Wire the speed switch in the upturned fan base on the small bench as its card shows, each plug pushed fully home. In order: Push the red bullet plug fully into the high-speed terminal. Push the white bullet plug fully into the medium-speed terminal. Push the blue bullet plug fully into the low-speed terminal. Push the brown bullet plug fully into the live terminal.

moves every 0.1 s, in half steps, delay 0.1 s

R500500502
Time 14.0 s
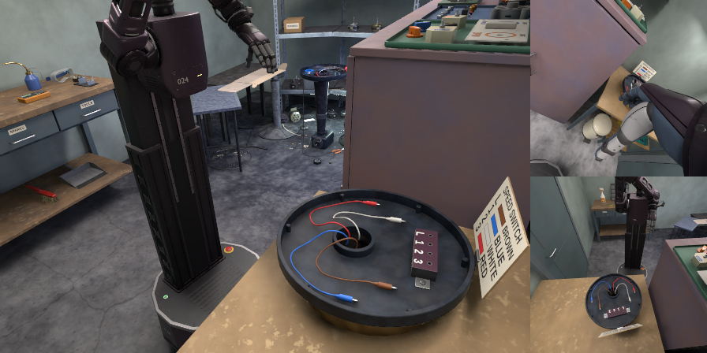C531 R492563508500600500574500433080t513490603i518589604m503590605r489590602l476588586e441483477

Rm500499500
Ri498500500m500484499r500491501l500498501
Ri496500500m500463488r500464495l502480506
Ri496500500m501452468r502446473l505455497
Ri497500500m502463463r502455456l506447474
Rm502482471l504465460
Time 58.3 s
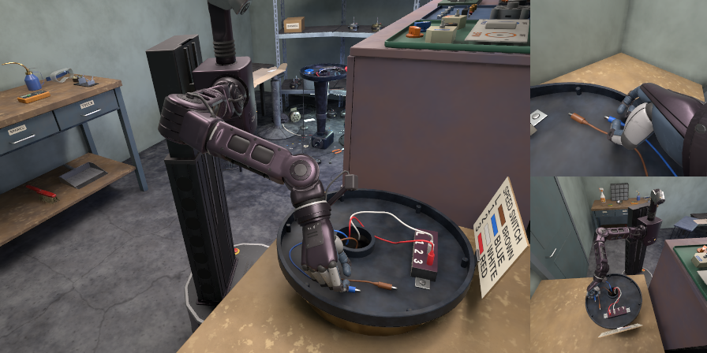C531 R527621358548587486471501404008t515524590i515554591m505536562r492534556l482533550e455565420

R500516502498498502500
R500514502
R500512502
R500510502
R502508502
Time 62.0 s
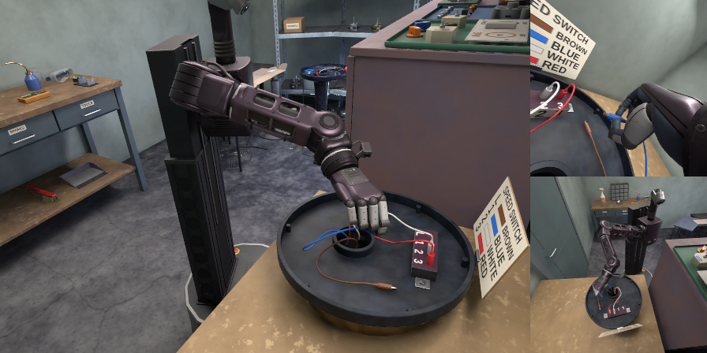C531 R540600367507591458540459418001t515528590i516546592m506537554r491535549l482534544e465550425

R559494536468460541500
R559496536468460541500
R557498533470460539500
R557498533470460539500
R553502531468460541500m500500501r500500501
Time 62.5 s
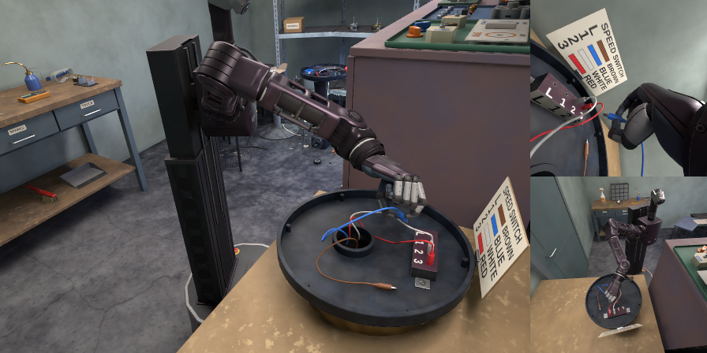C531 R555599374496576435579462451001t515528590i516546592m506537554r491535549l482534544e479543430

R554506529468460541500
R548514521470462539500
R541526512473466536500
R532536503477470530500e527530490
R520544496482476524500e514540481
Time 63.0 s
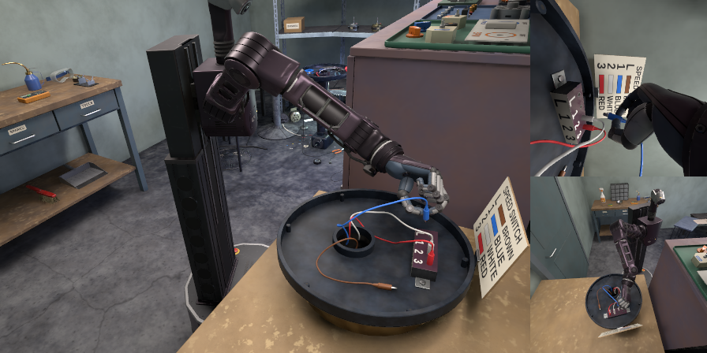C531 R566603378497556417597482484001t515528590i516546592m506537555r491535549l482534545e490542434

R511540491486482517500e510536483
R507528493491488511500e509524491
R504514498495494506500
hold
hold
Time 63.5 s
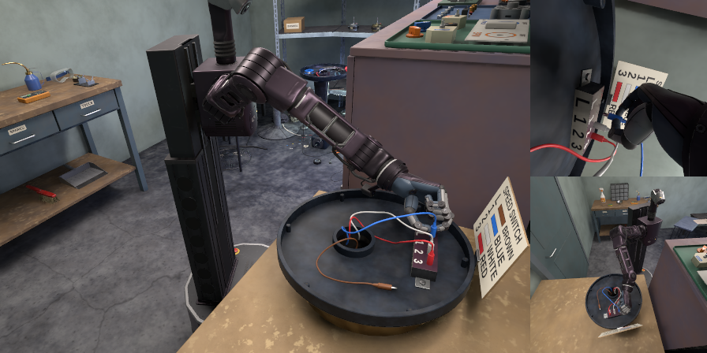C531 R569610376501548413600493497001t515528590i516546592m506537555r491535549l482534545e493549431

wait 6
R498502502500500502500
R498506502500500504500
R500510502500500504500
R500510502
R500510502500500502500
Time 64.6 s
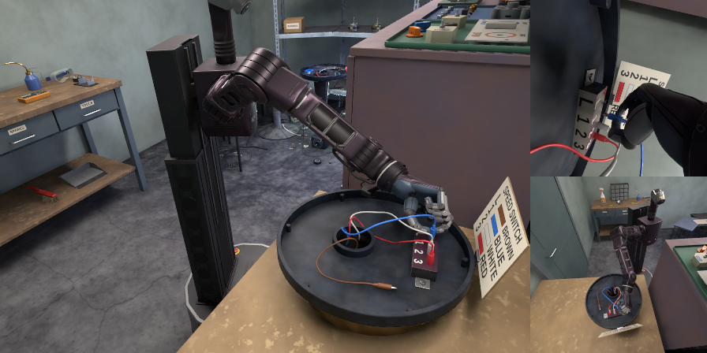C531 R569612376500549413600495497001t515528590i516546592m506537555r491535549l482534545e494550431

R498508502
R498506502
R498506502
hold
Rt500505498i501495497
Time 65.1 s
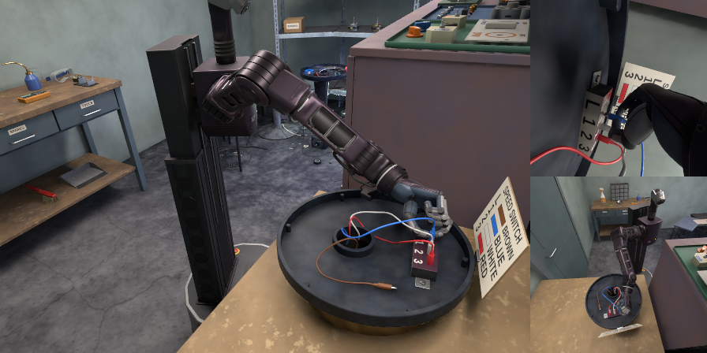C531 R568614376499548412600496497000t514528590i516546592m506537555r491535549l482534545e495551431

Ri501494497m500500499r500501499
Rt501506498r500501498l500501499
Rt501507497i501493496m500501498
Rt502508497i502492496
Rt502514493i503486491m500501500
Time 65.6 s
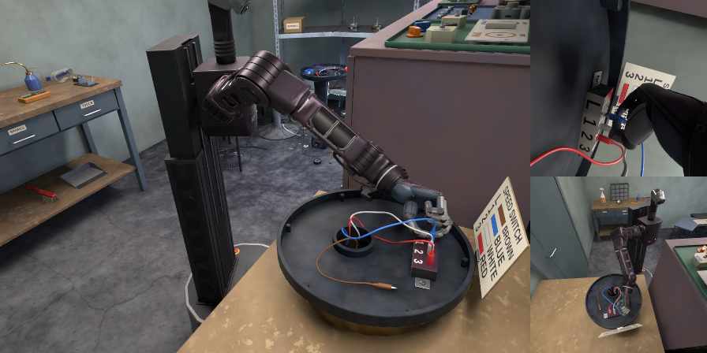C531 R568614376499548413600495497001t514529590i516546592m506538553r491536548l481535544e495551431

Rt504522486i505480484m500500501l501499500
R498504502t504525482i504477479
Rt505525482m500500499
R498506502l500501499
R496508502r500500499
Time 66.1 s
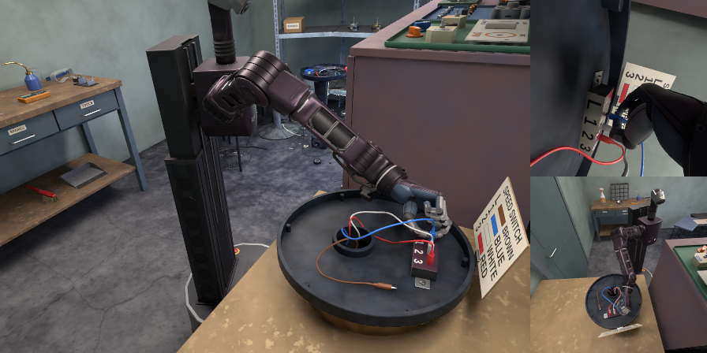C531 R568614376499548412600495497000t513530590i516546592m506538553r491536548l482535543e495551431

R496510502
R496510502
R496514502
R498518502
R498520502
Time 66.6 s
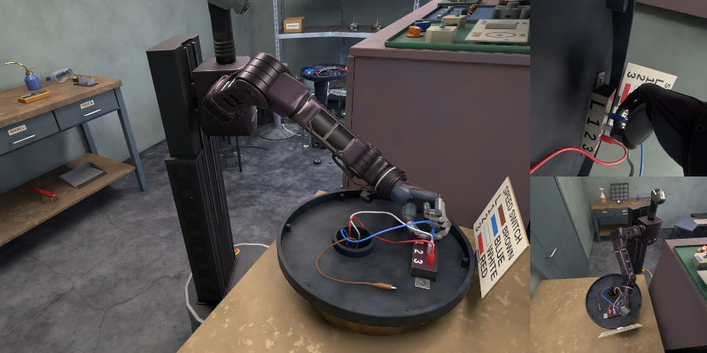C531 R568615376499548412600495497000t513531590i515546593m506538553r491536547l482536543e495552431

R498520502
R496516502t506523483i506476478
hold
R496518500
hold
hold
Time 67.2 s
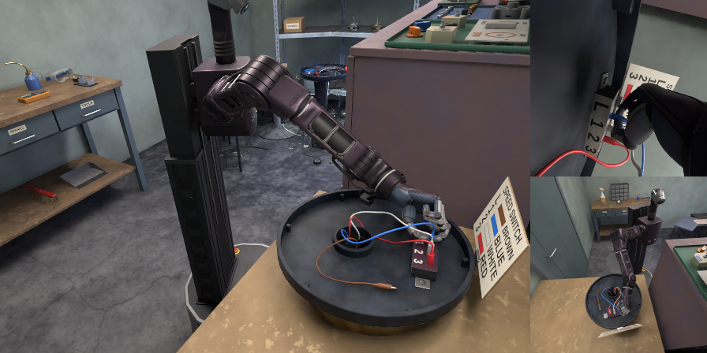C531 R568616376500548412600495497000t512531590i515547593m506538553r491536547l482536543e495553430

R498510500t506518489i505480485
R498502502t502507497i502492496
R500500502t500499500i500501500
R500500502t500497500i500503500
R499498506t500495500i499505500
R499494514t501491500i498510499m500499504r500500503l500499503
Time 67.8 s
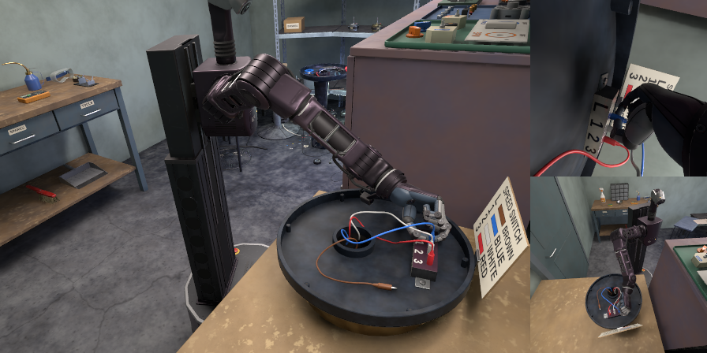C531 R568616376499549413600495497001t512529590i516548593m506538553r491536547l482536543e495552431

R500484526500502498500t501493500m500498506r500499503l501498504
R499470536503506494500t502497500i499505499m500499506r500498506l501497504
R493440535512518481500i500500499m500500505r500499504l500499504
R485416527521530466500t501502501m500500504r500500503
R479424510528538458500i500499500r500500502l500500502
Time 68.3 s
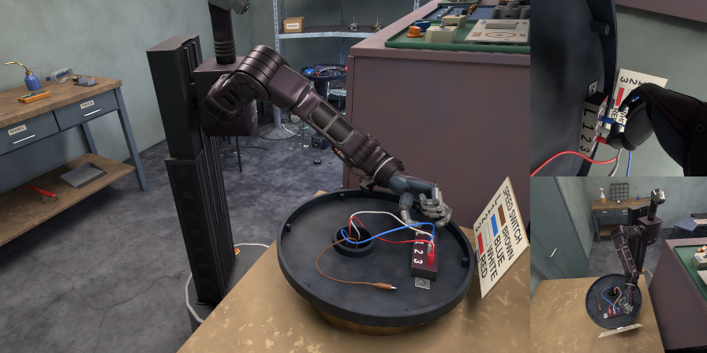C531 R567608383497553416598487488011t514522590i514556591m506537560r492534553l482533548e491545433

R474448494530542459500r500500502
R472470479530542459500l501500501
R470482473528542456500
R467490471528540456500r500499501
R465494469528542456500l500500501
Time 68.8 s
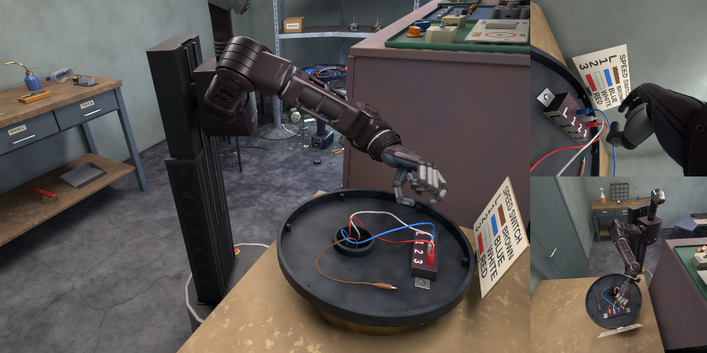C531 R561599380494574433580464453010t514524591i514556592m506536562r492534555l482533549e485544431

R465496467528542458500
R465498467528540458500
R465498467528540458500
R463502466528540456500e468534479
R463506468528542456500e470538479
